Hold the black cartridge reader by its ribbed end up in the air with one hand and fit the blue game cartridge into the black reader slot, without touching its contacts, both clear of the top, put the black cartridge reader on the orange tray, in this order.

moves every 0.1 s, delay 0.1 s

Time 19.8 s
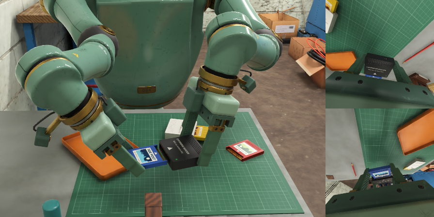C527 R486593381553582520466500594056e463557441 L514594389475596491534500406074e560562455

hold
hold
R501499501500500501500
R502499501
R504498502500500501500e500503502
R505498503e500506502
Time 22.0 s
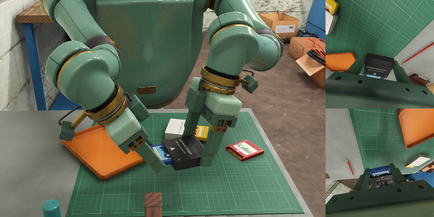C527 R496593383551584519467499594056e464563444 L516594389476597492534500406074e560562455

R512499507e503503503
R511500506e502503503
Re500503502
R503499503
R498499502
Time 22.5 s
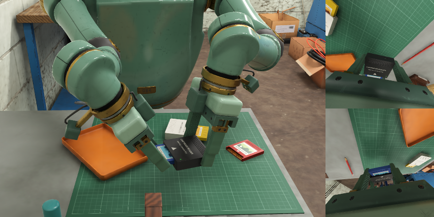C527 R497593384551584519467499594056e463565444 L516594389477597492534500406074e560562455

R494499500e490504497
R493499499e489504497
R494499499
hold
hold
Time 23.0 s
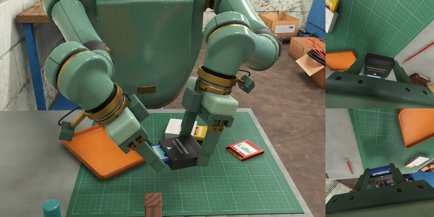C527 R495593384552583520466499594056e460566443 L514594389476597492534501406074e559562455

R499500500
R500500501500500500523
R501499501
hold
hold
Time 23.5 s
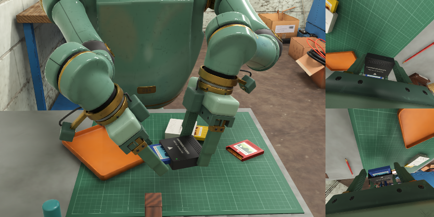C527 R496593384552583520466499594079e460566443 L514594389475597491534500406074e560562455

R499499500
R495496499e492503497
R489493497499501500500e486504494
R478487492499502500500e473504489
R467482489500503500500e459501485 L499499501
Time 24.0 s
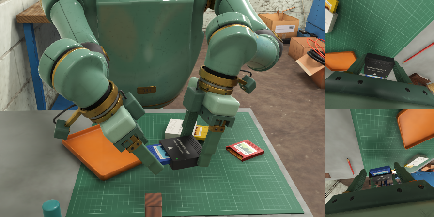C527 R493591383552583519467500594079e457567441 L514594389475596491534500406074e560562455

R457483488501505500500e450502485 L494500504500504500500
R451485487501508499500e451502489 L488500507500510500500
R448487487500511499500e455502493 L477502514500519500500
R447488487500512499500e460500496 L467503519500527500500
R451490488500511500500e467498497 L459505524499533500500
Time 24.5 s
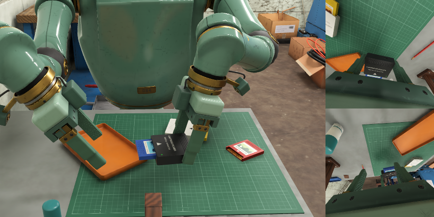C527 R469584376554583511480499598079e434568435 L507595392474596497515500401074e557563455

R458492489500510500500e474497498 L455505526499537499500
R471494493500507500500 L454505527499538499500
R482496496500504500500 L455505526500538500500
R493498499 L457506526500536500500
R498499500 L460506523499534500500
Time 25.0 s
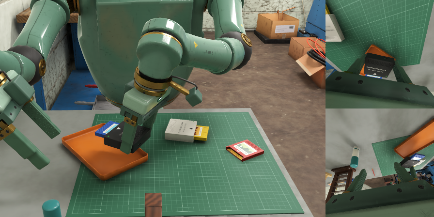C527 R452581372556583505493499600079e422566434 L484598406478597513450500414074e542563454

L469508518499526500500e473496503
L479510513500518500500e483497503
L490512507500509500500e492501502
L496512502e498504503
L500508500
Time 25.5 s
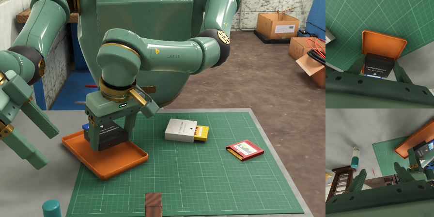C527 R452581372555583505493499600079e422566434 L472604413484597519423500437074e529562455

L500505501
hold
R500499500
hold
hold
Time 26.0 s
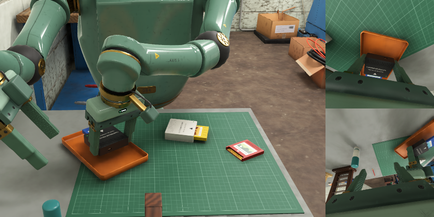C527 R452581371555583505493499600079e422566434 L472606413484597519423500436074e529564455

L501504499499500499500
L501509499498500498500
L500511499
L500510500
L500508501
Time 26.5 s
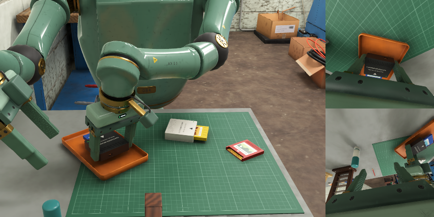C527 R452581371555583505493499600079e422566434 L472610412486597518423500436074e528565456

L500505501
hold
hold
hold
L500499500500500500510
L500499500500500500509
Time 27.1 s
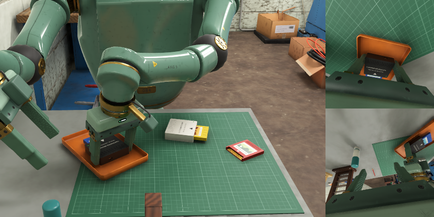C527 R452581371555583505493499600079e422566434 L472612412486597518423500436074e528566457

hold
hold
L500496501
L499490502500500499500
L499480501
R500499501 L500471499
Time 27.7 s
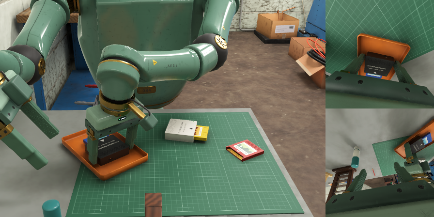C527 R452581371555583505493499600079e422566434 L472610412486597518423501436083e528565456

L502464498
L503461498e506472491
L503464498
L503472498
L501484500
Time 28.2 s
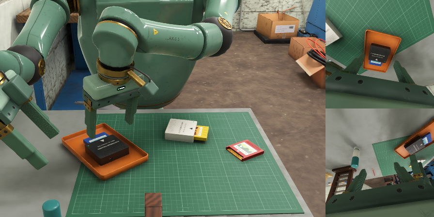C527 R452581371555583505493499600079e422566434 L473592411487598517423501436083e529554453

L500493501
hold
L500499500
hold
hold
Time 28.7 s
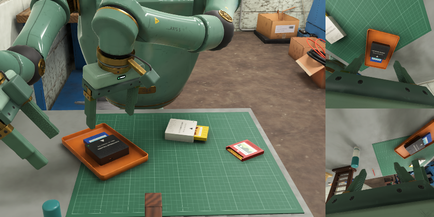C527 R452581371555583505493499600079e422566434 L473588411486597518423501436083e529551452

hold
hold
hold
hold
hold
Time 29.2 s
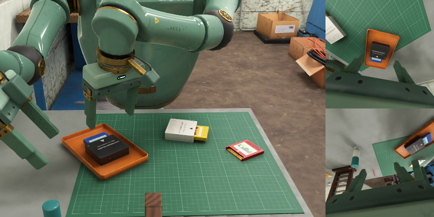C527 R452581371555583505493499600079e422566434 L473588411486597518423501436083e529551452

done
